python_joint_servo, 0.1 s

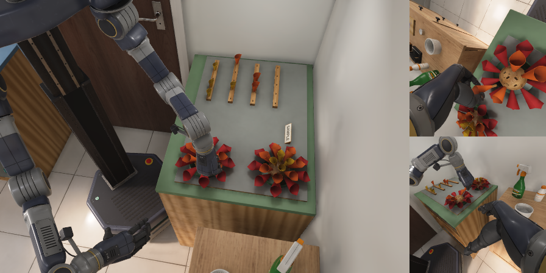R joints 17 44 -11 46 65 -104 -47, 501 -124 174, -55 42 -72, 52 85 10, 96, tips 15 -12 123, 21 106 124, 4 106 125, -13 107 122, -28 104 102. L joints 24 29 -38 85 11 -95 -56, 499 234 128, 0 62 -79, -41 72 56, 7, tips 16 -32 124, 15 -62 125, 7 -45 63, -10 -43 56, -22 -42 51. Torso joints 698. Base. Camera 899 -103 1066, -45 34 -83, 65 76 -5
right.servo_j([0.290, 0.768, -0.196, 0.794, 1.141, -1.817, -0.814])
right.gripper.move(0.096)
right.move_thumb(0.015, -0.012, 0.123)
right.move_index(0.021, 0.106, 0.124)
right.move_middle(0.004, 0.106, 0.125)
right.move_ring(-0.013, 0.107, 0.122)
right.move_little(-0.028, 0.104, 0.102)
left.servo_j([0.424, 0.514, -0.665, 1.484, 0.199, -1.662, -0.978])
left.gripper.move(0.007)
left.move_thumb(0.016, -0.032, 0.124)
left.move_index(0.015, -0.062, 0.125)
left.move_middle(0.007, -0.045, 0.063)
left.move_ring(-0.010, -0.043, 0.056)
left.move_little(-0.022, -0.042, 0.051)
torso.move(0.698)
base.move(0.000, 0.000, 0.000)

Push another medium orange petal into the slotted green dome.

right.servo_j([0.290, 0.769, -0.196, 0.793, 1.141, -1.817, -0.814])
left.servo_j([0.420, 0.481, -0.674, 1.459, 0.182, -1.603, -0.973])
left.gripper.move(0.000)
left.move_thumb(0.017, -0.040, 0.122)
left.move_index(0.016, -0.054, 0.123)
left.move_little(-0.021, -0.042, 0.051)
